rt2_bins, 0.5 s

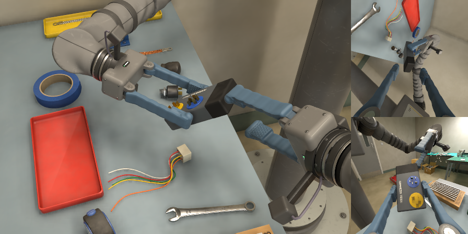R 484 102 173, -59 79 -17, 78 61 10, 69. L 450 215 239, 7 -91 -40, 34 -36 87, 62. Camera 731 523 685, -30 -60 -74, -88 47 -2

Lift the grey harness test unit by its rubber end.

0 127 129 128 128 128 128 151 128 128 128 128 128 127 128
